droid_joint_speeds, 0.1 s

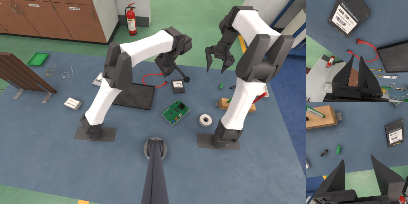R joints 0 30 66 88 88 1, 399 -294 975, -8 4 -100, 2 100 4, 75. L joints 49 45 51 80 113 90, 390 -41 930, 33 20 -92, -66 75 -7, 18. Camera -94 4 1478, 49 3 -87, 7 -100 0

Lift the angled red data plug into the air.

[0.00, 0.00, 0.00, 0.00, 0.00, 0.00, 0.00, -0.01, 0.17, 0.01, -0.05, 0.02, 0.00, 0.75]
